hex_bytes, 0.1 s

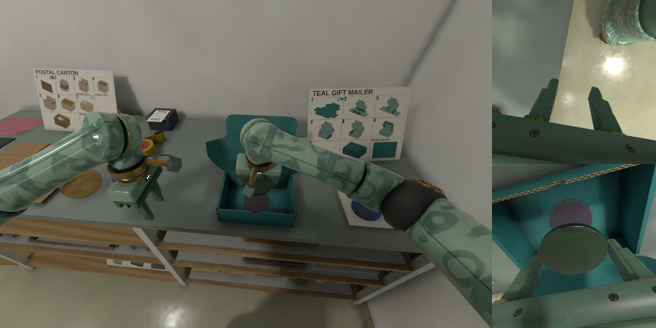R 34 423 370, 2 96 30, -100 -1 8, 88. L -229 391 261, 0 100 -1, -9 -1 -100, 43. Base. Head 5 43. Camera 1391, 0 69 73, 100 0 0

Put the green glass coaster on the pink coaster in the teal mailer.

81C7FE92480080080049E8008008008008008009C1800800800800800
